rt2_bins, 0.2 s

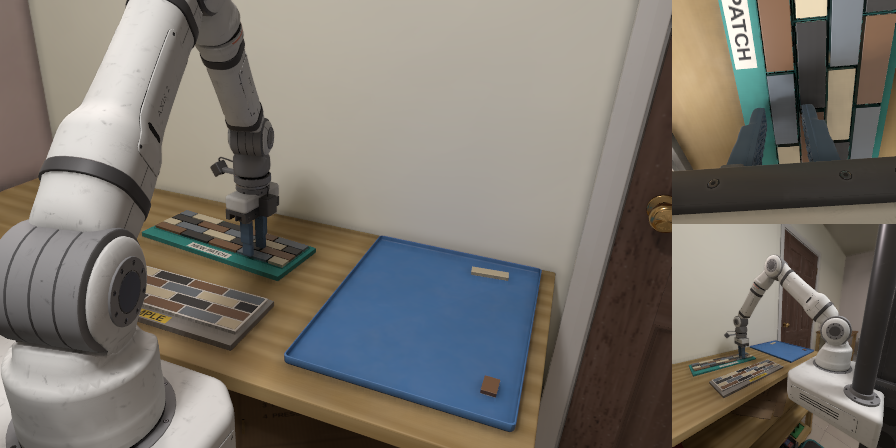R 597 126 36, 0 0 -100, 100 -10 0, 31. Base. Camera -263 -399 549, 84 34 -42, 39 -92 4

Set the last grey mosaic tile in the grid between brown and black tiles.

0 124 127 153 128 128 128 183 128 128 128
